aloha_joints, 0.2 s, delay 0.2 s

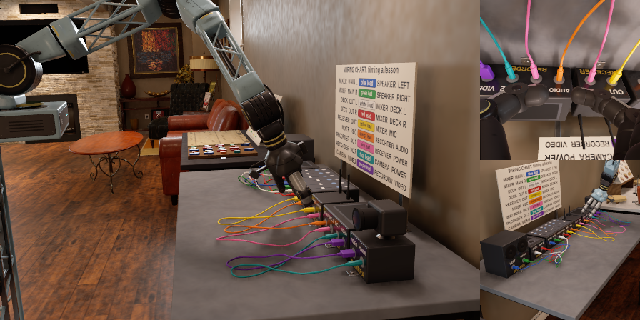R joints 3 61 -36 96 -87 -36 0, 790 -332 110, 43 -2 -90, 14 99 5, 26, tips 0 -26 158, 30 122 159, 0 23 160, -30 125 157. Torso joints 644. Camera 285 -1398 469, 29 94 -20, 95 -30 -3
[0.044, 1.071, -0.635, 1.682, -1.521, -0.636, 0.003, 0.17, 0.000, -0.026, 0.158, 0.030, 0.122, 0.159, 0.000, 0.023, 0.160, -0.030, 0.125, 0.157, 0.644]

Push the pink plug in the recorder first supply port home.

[0.134, 1.080, -0.669, 1.633, -1.578, -0.698, 0.019, 0.17, 0.000, -0.026, 0.158, 0.030, 0.125, 0.156, 0.000, 0.024, 0.160, -0.030, 0.125, 0.157, 0.644]
